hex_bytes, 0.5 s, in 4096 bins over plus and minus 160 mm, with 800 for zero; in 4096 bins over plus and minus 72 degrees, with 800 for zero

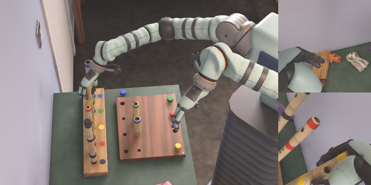R -217 1429 1182, -8 100 -6, -74 -10 -67, 22, tips 12 21 104, 21 55 106, 5 56 105. L 128 1071 803, 0 100 0, 69 0 73, 81, tips 13 10 103, 18 -89 104, 3 -90 105. Base. Camera 1668, -1 77 64, 100 1 0

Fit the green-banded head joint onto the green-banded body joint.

7F983358480080080054E7FF74F8008018DA8018008C9801800800800800800800000800800800800800800800800800800800800
